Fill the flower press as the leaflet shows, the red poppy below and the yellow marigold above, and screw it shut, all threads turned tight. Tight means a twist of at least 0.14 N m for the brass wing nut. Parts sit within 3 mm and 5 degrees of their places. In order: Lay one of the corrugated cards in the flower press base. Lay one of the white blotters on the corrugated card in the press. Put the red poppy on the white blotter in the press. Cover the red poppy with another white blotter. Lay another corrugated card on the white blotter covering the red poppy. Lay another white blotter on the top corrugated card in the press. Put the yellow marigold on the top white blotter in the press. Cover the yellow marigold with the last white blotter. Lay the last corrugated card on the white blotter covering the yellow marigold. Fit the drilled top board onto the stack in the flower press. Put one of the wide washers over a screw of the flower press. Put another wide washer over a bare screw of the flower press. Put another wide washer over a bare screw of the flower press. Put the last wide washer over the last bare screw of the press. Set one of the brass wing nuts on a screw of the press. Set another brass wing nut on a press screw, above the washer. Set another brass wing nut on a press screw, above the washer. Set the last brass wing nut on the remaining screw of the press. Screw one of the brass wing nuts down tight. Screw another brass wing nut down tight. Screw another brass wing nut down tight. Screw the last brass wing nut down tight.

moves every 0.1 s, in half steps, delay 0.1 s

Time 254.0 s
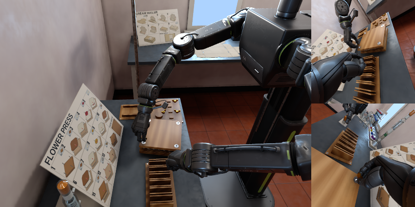C538 R483661399496600500470499405005t513530604i520546605m505549606r492536547l481535543e529590479 L516651353500600500561500421000t528434579i524407601m504467554r492468550l482469546e589570312

R504510502
R503510503500504503500e500498494
R503506503501524501500
R503504503501548501500t499507498m500493496
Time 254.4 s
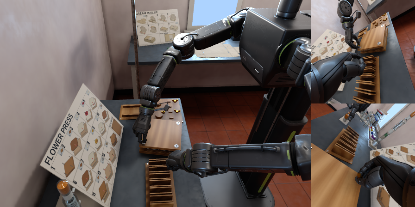C538 R483663399492600500470498405005t513530604i520546605m505549606r492536547l481535543e529591479 L516651353500600500561500421000t528434579i524407601m504467554r492468550l482469546e589570312

R503502503501574499500e498486489
R501502501500594500500t500509498m499492496
R499500501499606501500t501510497i499497499e517538480
R499500501498612504500e529564466
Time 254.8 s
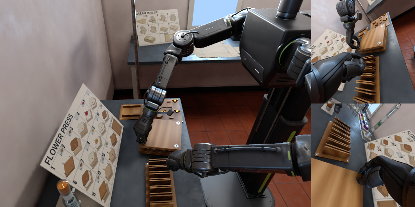C538 R484664399494600505441500419005t511531604i520546605m506551606r492536547l481535543e528587478 L516651353500600500561500421000t528434579i524407601m504467554r492468550l482469546e589570312

R496498501498616504500t503509497m500489495e544580450
R497498503498610504500i499497499e551576434
R500500506499582501500t504511497
R502500506500548500500
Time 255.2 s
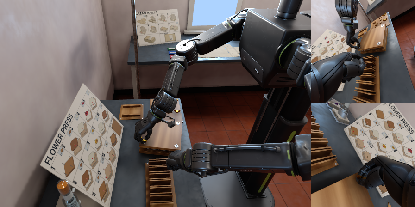C538 R483664399496600507406499466005t511529604i520545605m505549605r492536547l481535543e534597472 L516651353500600500561500421000t528434579i524407601m504467554r492468550l482469546e589570312

R504502507500522500500
hold
hold
hold
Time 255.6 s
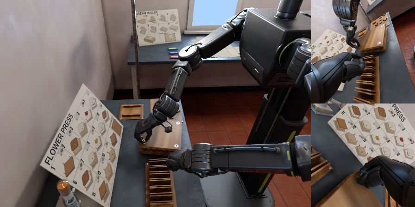C538 R483664399497600507401498486005t512530605i520546605m506549605r492536547l481535543e536600468 L516651353500600500561500421000t528434579i524407601m504467554r492468550l482469546e589570312

hold
Rt501506498i499498499m500496498
Rt499500500i500499500m500499500
Rt500499500i500501500m500501500
Rt500498500i500502500m500502500
Rt500498500i500502500m500502500
R503500503t500497500i500503500m500503500
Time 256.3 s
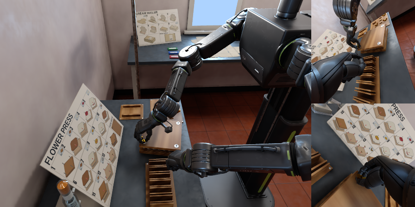C538 R483664399497600507401498487009t513528605i520548605m506551606r492536547l481535543e536600468 L516651353500600500561500421000t528434579i524407601m504467554r492468550l482469546e589570312

Rt500493500i500509500m500507500r500500501l501499502
Ri500510500r500498505l500499502
Ri499507500m500504500r500499504l500498505
Ri500502500l500499503
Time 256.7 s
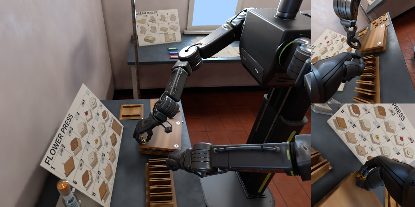C538 R483664399497600507401498487021t512523605i520556606m506557606r492535549l482534544e537601468 L516651353500600500561500421000t528434579i524407601m504467554r492468550l482469546e589570312

Ri500499500r500500502
Rl501500501
R503486503r500500502
R503464503l500500501
R503450503r500500502l500500501
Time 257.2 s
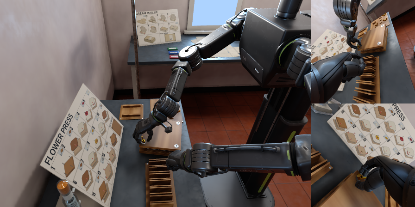C538 R483664399497600507401498487024t512521605i520558606m506558606r492534553l482533548e536600468 L516651353500600500561500421000t528434579i524407601m504467554r492468550l482469546e589570312

R501448501l500500501
R500458503l500500501
Rr500499501l500500501
hold
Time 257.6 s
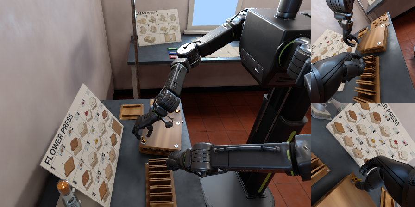C538 R483656399497600507401498487024t512521605i520558606m506558606r492534555l482533549e534598470 L516651353500600500561500421000t528434579i524407601m504467554r492468550l482469546e589570312

hold
hold
hold
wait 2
R516498524500486500500
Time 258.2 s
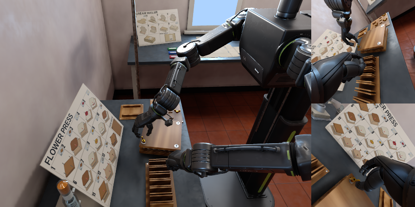C538 R483655399497600507401498487024t512521605i520558606m506558606r492534556l482533550e534597470 L516651353500600500561500421000t528434579i524407601m504467554r492468550l482469546e589570312

R532498549499472499500
R554500585497450497500e479502642
R574500616498432494500
R587502637498420494500
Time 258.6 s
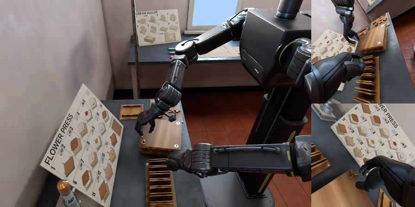C538 R486655405497600507403498475024t512521605i520558606m506558606r492534556l482533550e532598481 L516651353500600500561500421000t528434579i524407601m504467554r492468550l482469546e589570312

R595500646498414494500
R597500646498412494500e531456695
R597500646496410493500
R596500645496410493500
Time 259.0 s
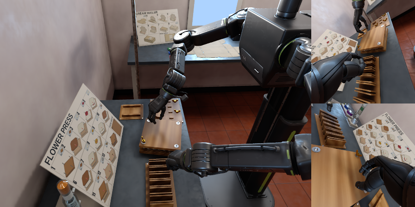C538 R500656426496600504424500436024t512521605i520558606m506558606r492534556l482533550e534595512 L516651353500600500561500421000t528434579i524407601m504467554r492468550l482469546e589570312

R593502645496414493500
R587508634496424493500
R578518621495436494500
R565532600496452496500
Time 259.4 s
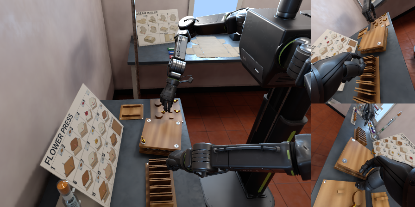C538 R514656448498600502461501408024t512521605i520558606m506558606r492534556l482533550e542584536 L516651353500600500561500421000t528434579i524407601m504467554r492468550l482469546e589570312

R552544582497468497500
R539548562500482497500e521492524
R527544543
R517530525
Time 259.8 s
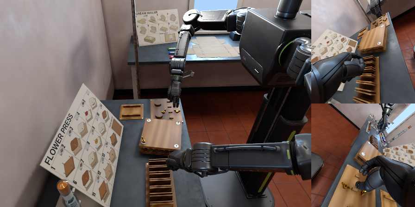C538 R523662462499600500482500402024t512521605i520558606m506558606r492534556l482533550e548580545 L516651353500600500561500421000t528434579i524407601m504467554r492468550l482469546e589570312

hold
hold
R504500502
hold
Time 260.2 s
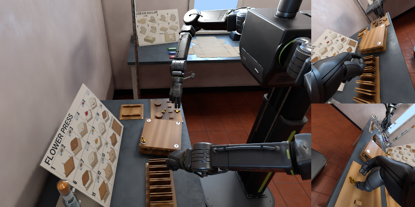C538 R525666465500600500484500401024t512521605i520558606m506558606r492534556l482533550e549580545 L516651353500600500561500421000t528434579i524407601m504467554r492468550l482469546e589570312

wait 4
R501500499
hold
hold
R500500500
hold
hold
hold
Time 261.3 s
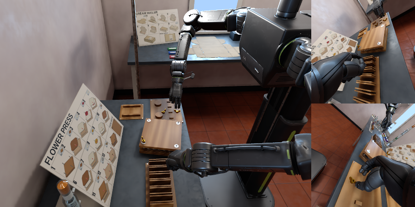C538 R525666465500600500484500401024t512521605i520558606m506558606r492534556l482533550e549580545 L516651353500600500561500421000t528434579i524407601m504467554r492468550l482469546e589570312

R503506500
R503514500
R503528500499498501500
R501538501
R501544501
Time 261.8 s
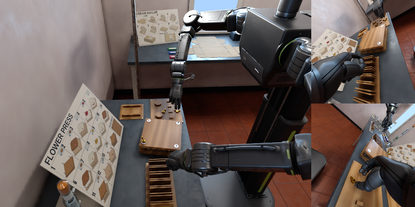C538 R525668465500600500484500401024t512521605i520558606m506558606r492534556l482533550e549581544 L516651353500600500561500421000t528434579i524407601m504467554r492468550l482469546e589570312

R503544503500500500500t500504500i500496500m500496500
R503536500t500506500i500494500m500494500
R503526500i500494500
R503516500t500505500i500494500m500494500
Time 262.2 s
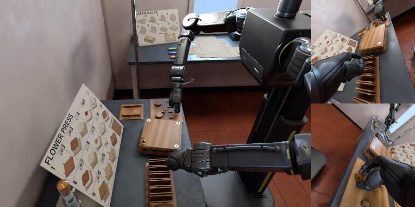C538 R525675465500600500484500401018t512524605i520555606m506555606r492534556l482533550e547585542 L516651353500600500561500421000t528434579i524407601m504467554r492468550l482469546e589570312

Rt500505500i500494500m500494500
Rt500505500i500494500m500494500
R501500501t500501500i500493500m500498500
Rt500505498i499497498m499498498
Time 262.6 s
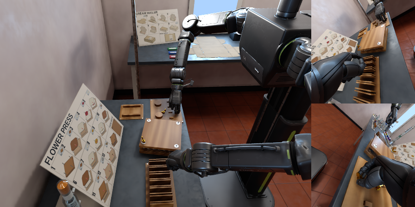C538 R525677465500600500484500401008t513528605i521548606m506549606r492534556l482533550e547586542 L516651353500600500561500421000t528434579i524407601m504467554r492468550l482469546e589570312

Rt501511496i498496497m499496497r500500498l501500499
Rt502515495i498496497m499494497l501500498
Rr500500497
Rt501512496i499494498l500500498
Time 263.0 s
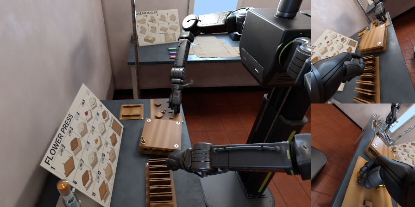C538 R525677465500600500484500401006t512529604i520548605m505548605r492534554l482533549e547586542 L516651353500600500561500421000t528434579i524407601m504467554r492468550l482469546e589570312

Rt501510497m500495498r500500498l500500498
Rt501508497i499495498m500496498r500500498
Rr500500498l500500498
R503498500r500500498
